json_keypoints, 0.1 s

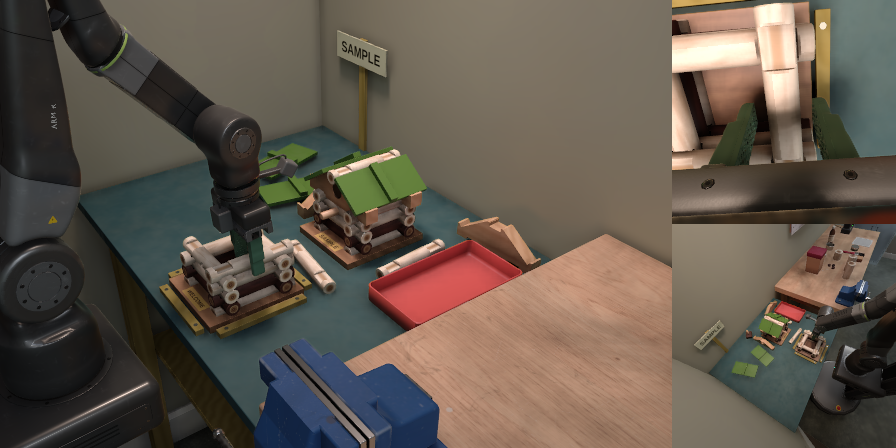R 379 -46 91, 7 0 -100, -6 -100 0, 45. Base. Camera -93 -884 743, 52 67 -52, 79 -62 -1
{"arm": {"points": [371.5, -45.2, 210.4, 381.3, -13.1, 90.7, 377.5, -78.1, 90.6]}, "base": [0.0, 0.0, 0.000]}

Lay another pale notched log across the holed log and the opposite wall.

{"arm": {"points": [371.2, -45.0, 210.2, 381.4, -12.3, 90.4, 377.6, -78.7, 90.5]}, "base": [0.0, 0.1, 0.000]}
